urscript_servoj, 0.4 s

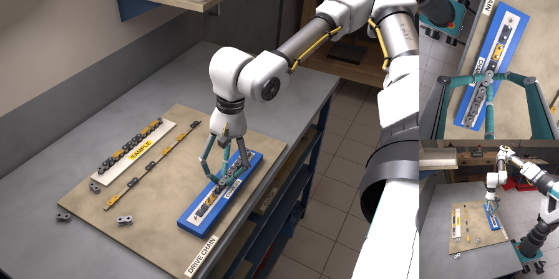R joints -47 117 52 143 97 -69 81, 418 -202 48, 2 11 -99, 99 -13 0, 15, tips 0 -16 199, 12 6 198, -10 7 199. Torso joints 277. Base. Camera 104 314 694, 43 -63 -65, -84 -54 -3
servoj([-0.8220, 2.0466, 0.9095, 2.4975, 1.6997, -1.1996, 1.4220])
rq_move(233)
set_thumb([0.000, -0.016, 0.199])
set_index([0.012, 0.006, 0.198])
set_middle([-0.010, 0.007, 0.199])
set_torso([0.277])
set_base([0.000, 0.000, 0.0000])

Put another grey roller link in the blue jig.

rq_move(226)
set_thumb([0.000, -0.019, 0.200])
set_index([0.015, 0.008, 0.198])
set_middle([-0.012, 0.008, 0.199])
